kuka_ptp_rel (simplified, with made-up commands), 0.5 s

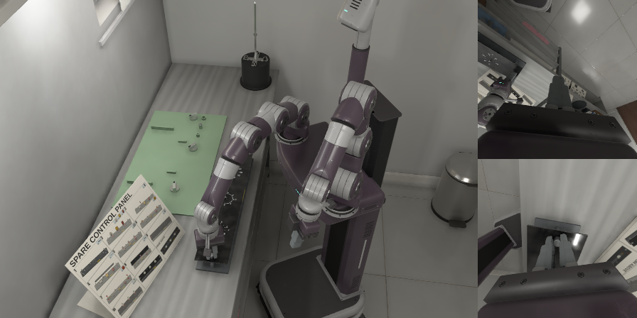R joints -34 63 5 63 0 49 134, 499 111 908, 0 0 -100, 99 -17 0, 14. L joints 37 -11 8 131 11 43 -45, 291 330 1145, 21 0 -98, 1 100 0, 0. Torso joints 761. Base. Camera 712 1081 2309, -23 -68 -69, -94 35 -3

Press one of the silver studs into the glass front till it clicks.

R: PTP_REL {A1 -0.17, A2 0.66, A3 -0.01, A4 -0.55, A5 -0.02, A6 -0.07, A7 0.18}
R: GRIP(0.0)
L: PTP_REL {A1 0.05, A2 0.08, A3 0.01, A4 -0.07, A5 0.02, A6 0.00, A7 -0.06}
